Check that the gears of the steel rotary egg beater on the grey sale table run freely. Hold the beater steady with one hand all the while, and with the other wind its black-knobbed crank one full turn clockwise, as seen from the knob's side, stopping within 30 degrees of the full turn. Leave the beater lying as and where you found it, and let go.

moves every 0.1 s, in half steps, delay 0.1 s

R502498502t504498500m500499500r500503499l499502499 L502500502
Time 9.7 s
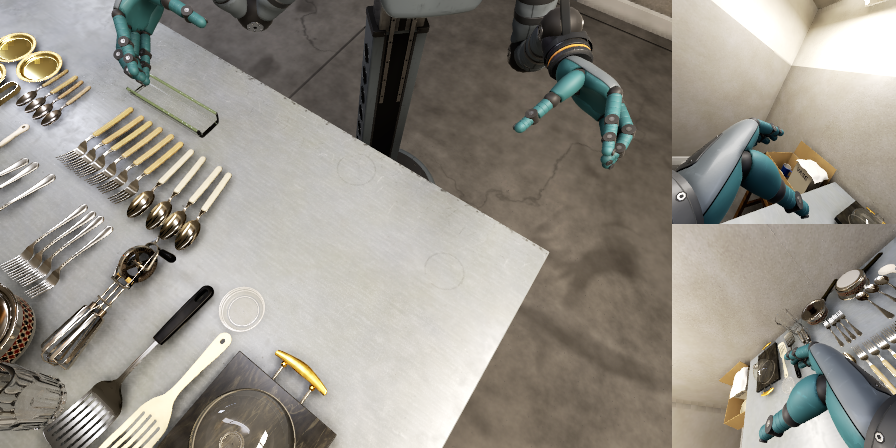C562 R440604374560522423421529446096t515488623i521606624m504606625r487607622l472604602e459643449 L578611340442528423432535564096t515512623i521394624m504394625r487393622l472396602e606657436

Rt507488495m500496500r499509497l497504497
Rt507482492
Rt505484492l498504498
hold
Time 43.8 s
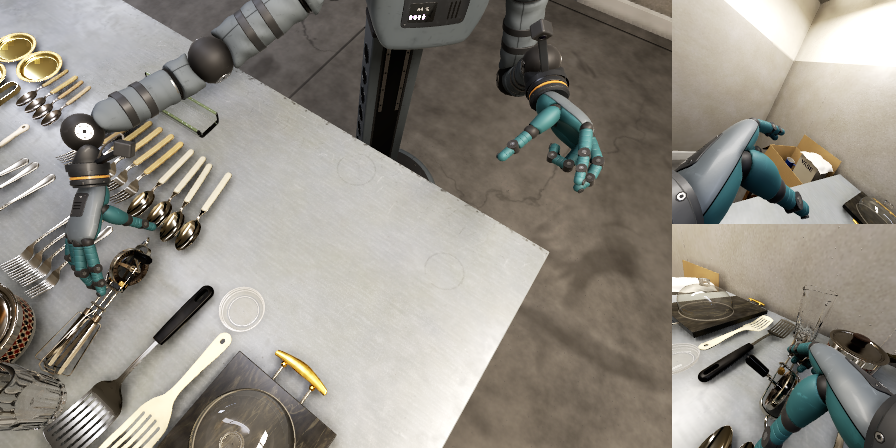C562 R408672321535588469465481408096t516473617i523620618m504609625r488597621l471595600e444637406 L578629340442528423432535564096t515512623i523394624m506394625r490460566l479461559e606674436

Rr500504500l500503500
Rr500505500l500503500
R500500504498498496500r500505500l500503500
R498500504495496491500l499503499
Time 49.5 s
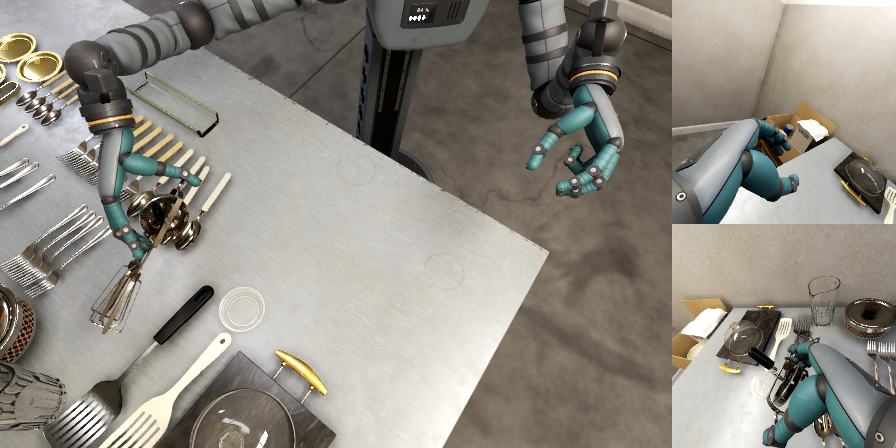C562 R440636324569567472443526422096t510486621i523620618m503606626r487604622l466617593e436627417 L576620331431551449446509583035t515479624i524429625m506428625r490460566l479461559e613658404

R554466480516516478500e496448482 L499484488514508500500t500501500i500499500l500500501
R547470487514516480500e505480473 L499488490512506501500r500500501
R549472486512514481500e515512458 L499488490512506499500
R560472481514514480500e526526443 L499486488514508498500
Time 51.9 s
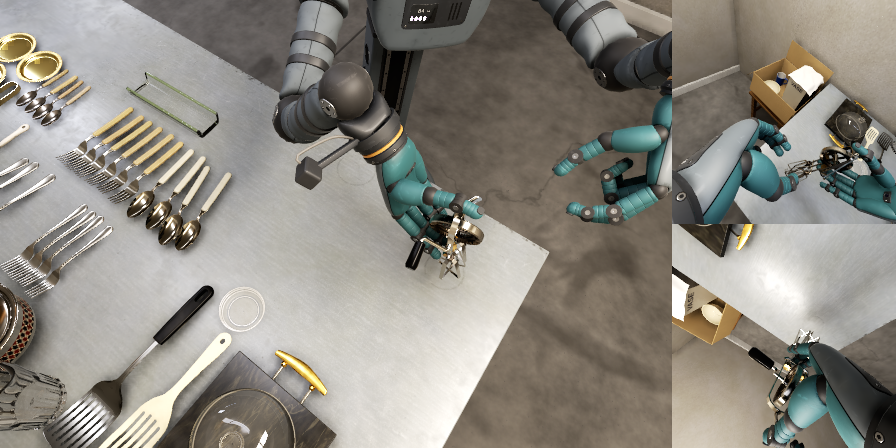C562 R540618307579508439499599511096t510487621i523620618m503606626r487604622l466617593e484638372 L572606317424565502470462588034t515478624i524429625m506429625r490459566l478461560e615615382

R564514515516514480500e631530521
R556512514514514482500e607518524
R542508511511510487500e575508520
R523504505505506491500e542502513
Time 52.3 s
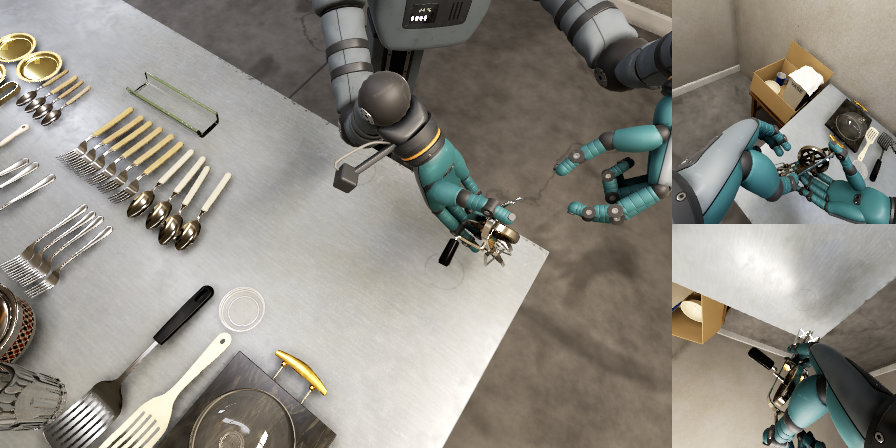C562 R552621309573504431515596522096t510487621i523620618m503606626r487604622l466617593e512645376 L573606317424565502470462588034t515478624i524429625m506429625r490459566l478461560e615615382

R506500503
hold
hold
hold
hold
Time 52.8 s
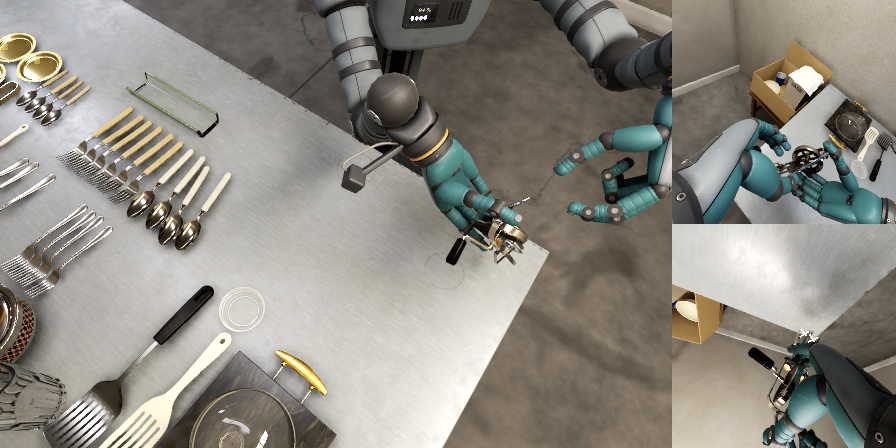C562 R554622309572503430517596523096t510487621i523620618m503606626r487604622l466617593e517646378 L572606317424565502470462588034t515478624i524429625m506429625r490459566l478461560e615615382

hold
R498496502 L499498506
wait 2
L496502502
L486510504
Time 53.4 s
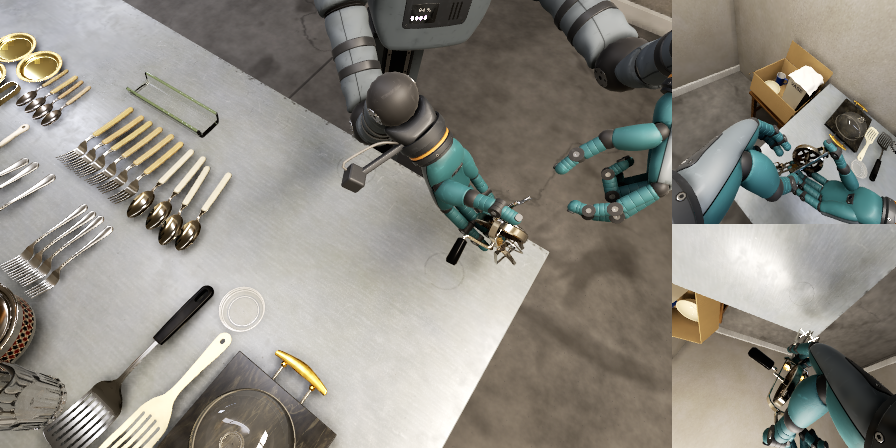C562 R554622309572503430517596523096t510487621i523620618m503606626r487604622l466617593e517646378 L572606317424565502470463588034t515478624i524429625m506429625r490459566l478461560e615615382

L473520507
L462530506498498502500
L460532505e492526501
L462528504500498500500e500512502
